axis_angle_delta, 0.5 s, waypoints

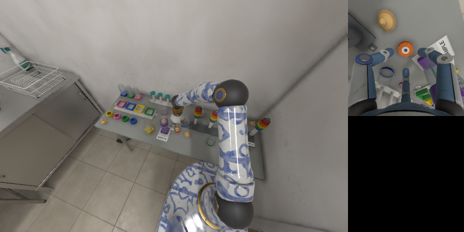R 438 294 870, -1 -1 -100, -35 94 0, 59, tips 0 -38 146, 32 19 147, -32 19 146. Base. Camera 10 175 1592, 56 19 -80, 32 -95 0

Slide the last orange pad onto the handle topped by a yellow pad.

position: 0.2 -0.1 -2.4; rotation: 0.54 -0.75 0.39 0.4; gripper: 5.9; thumb: 0.0 0.1 0.0; index: -0.2 -0.1 0.0; middle: 0.1 -0.1 0.0
